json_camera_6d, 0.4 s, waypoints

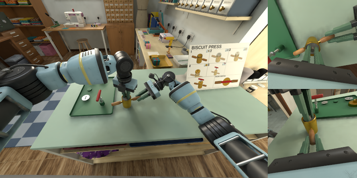R 27 53 547, -83 53 15, -31 -68 66, 19. L -42 40 504, 0 70 71, 92 28 -28, 13. Base. Camera 470, 0 -70 -71
{"right": {"position": [0.027, 0.053, 0.547], "rotation": [-0.458, -0.504, -0.732, -0.311, -0.681, 0.663], "gripper": 0.019}, "left": {"position": [-0.042, 0.040, 0.504], "rotation": [0.394, -0.653, 0.647, 0.919, 0.277, -0.280], "gripper": 0.013}, "base": [0.000, 0.000, 0.000]}

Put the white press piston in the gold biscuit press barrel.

{"right": {"position": [0.027, 0.054, 0.547], "rotation": [-0.459, -0.504, -0.732, -0.310, -0.681, 0.663], "gripper": 0.007}, "left": {"position": [-0.042, 0.052, 0.515], "rotation": [0.394, -0.654, 0.646, 0.919, 0.277, -0.280], "gripper": 0.028}, "base": [0.000, 0.000, 0.000]}
